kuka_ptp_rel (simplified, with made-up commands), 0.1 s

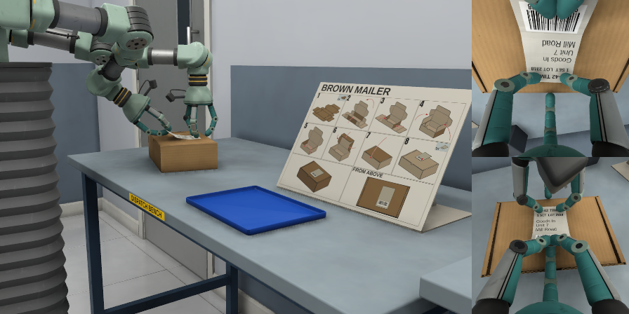R joints 87 -9 -122 93 77 -111 -72, 547 55 910, 76 -20 -61, -52 -76 -39, 0, tips 0 -7 146, 6 3 146, -7 5 146. L joints 74 -8 -57 24 86 -107 -8, 649 31 895, 0 0 -100, -34 94 0, 37, tips 0 26 146, 23 -13 146, -23 -14 146. Torso joints 417. Base. Camera 38 -1388 1125, 46 87 -20, 89 -46 0

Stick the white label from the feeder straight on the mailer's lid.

L: PTP_REL {A1 0.02, A2 -0.02, A3 0.00, A4 -0.08, A5 -0.01, A6 0.04, A7 -0.06}
L: GRIP(38.3)
